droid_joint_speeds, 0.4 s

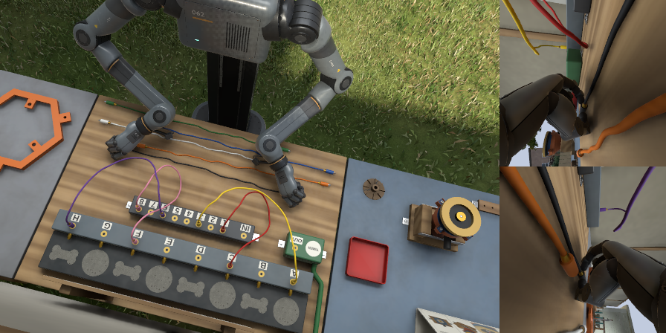R joints 11 52 -67 113 -27 -105 68, 417 -307 8, -1 -76 -65, 96 -19 20, 7, tips 17 30 108, 25 62 109, 6 44 75, -13 40 67. L joints -11 39 -36 108 -43 -83 51, 434 367 7, 0 75 -66, -96 -19 -21, 7, tips 17 -30 107, 25 -62 109, 6 -44 74, -13 -40 66. Torso joints 722. Base. Camera 877 175 1236, -38 0 -92, -22 97 9

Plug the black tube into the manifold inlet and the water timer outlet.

[0.00, -0.02, -0.01, -0.04, -0.01, 0.02, 0.01, 0.98, 0.000, 0.000, 0.000, -0.001, -0.012, 0.000, 0.000, 0.000, 0.000, 0.000, 0.000, 0.000, 0.01, -0.01, -0.01, -0.04, -0.01, 0.02, 0.02, 0.98, -0.001, -0.003, 0.000, -0.001, 0.010, 0.000, 0.000, 0.000, 0.000, 0.000, 0.000, 0.000, 0.000, 0.000, 0.000, 0.000]
